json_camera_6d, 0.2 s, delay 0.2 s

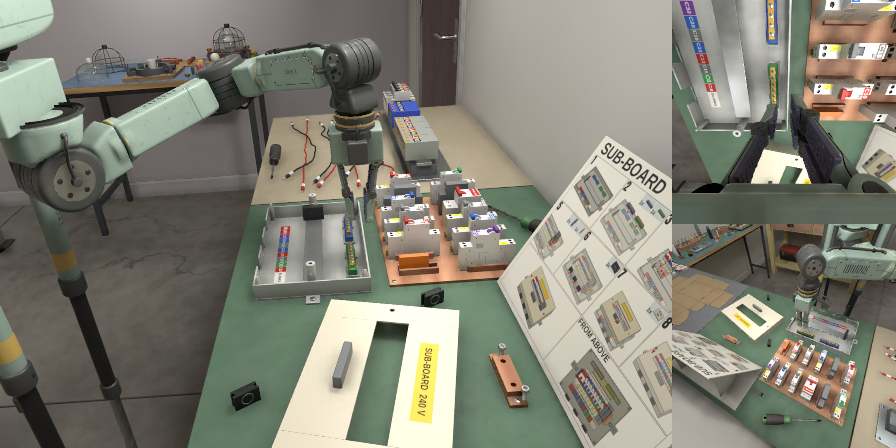R 41 -26 921, 7 88 46, 100 -8 0, 17. Base. Camera 527, -6 -88 -47
{"arm": {"position": [0.041, -0.026, 0.921], "rotation": [-0.033, -0.462, 0.886, 0.997, -0.076, -0.003], "gripper": 0.017}, "base": [0.000, 0.000, 0.000]}

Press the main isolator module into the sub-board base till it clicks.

{"arm": {"position": [0.043, -0.024, 0.922], "rotation": [-0.033, -0.464, 0.885, 0.998, -0.070, 0.000], "gripper": 0.017}, "base": [0.084, -0.029, 0.002]}
